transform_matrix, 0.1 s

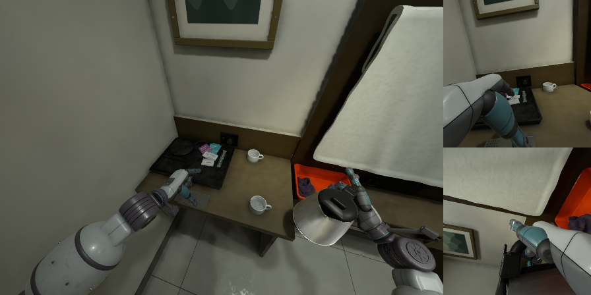R 508 -372 1013, 34 89 31, 94 -29 -21, 0, tips 83 118 99, 31 46 75, 7 56 74. L 556 128 909, 32 -47 -82, -93 0 -37, 85, tips 21 14 151, 22 -129 153, 9 -54 93. Base. Head 2 42. Camera 190 2 1470, 74 3 -67, 4 -100 0
right matrix: 0.095 0.935 0.341 0.508 -0.365 -0.286 0.886 -0.372 0.926 -0.208 0.314 1.013; gripper: 0.000; thumb: 0.083 0.118 0.099; index: 0.031 0.046 0.075; middle: 0.007 0.056 0.074
left matrix: -0.168 -0.931 0.325 0.556 -0.882 -0.005 -0.470 0.128 0.439 -0.366 -0.820 0.909; gripper: 0.085; thumb: 0.021 0.014 0.151; index: 0.022 -0.129 0.153; middle: 0.009 -0.054 0.093
base: 0.000 0.000 0.000
head: 0.036 0.732

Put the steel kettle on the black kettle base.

right matrix: 0.118 0.930 0.349 0.508 -0.369 -0.285 0.885 -0.372 0.922 -0.233 0.309 1.015; index: 0.032 0.049 0.073; middle: 0.007 0.058 0.070
left matrix: -0.168 -0.930 0.326 0.555 -0.883 -0.005 -0.470 0.128 0.439 -0.366 -0.820 0.909; thumb: 0.022 0.013 0.152
base: 0.002 0.005 0.017
